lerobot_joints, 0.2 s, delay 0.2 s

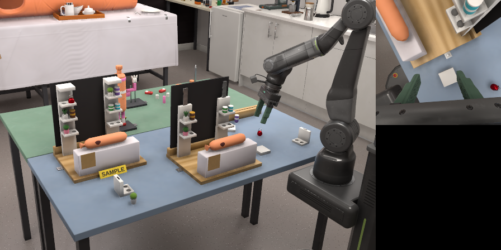R joints -23 7 114 15 48 -53, 365 110 937, 11 26 -96, 92 -38 0, 66. Torso joints 383. Base. Camera -827 1280 1607, 76 -52 -40, -55 -83 3
{"j1.pos": -23.3, "j2.pos": 7.5, "j3.pos": 113.7, "j4.pos": 15.1, "j5.pos": 48.1, "j6.pos": -53.3, "grip.pos": 60, "t1.pos": 382.7, "forward.pos": 0.0, "left.pos": 0.0, "turn_left.pos": 0.0}

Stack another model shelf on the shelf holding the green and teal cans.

{"j1.pos": -6.7, "j2.pos": 11.8, "j3.pos": 115.7, "j4.pos": 12.5, "j5.pos": 49.8, "j6.pos": -78.0, "grip.pos": 65, "t1.pos": 382.7, "forward.pos": -0.1, "left.pos": -0.2, "turn_left.pos": 0.0}
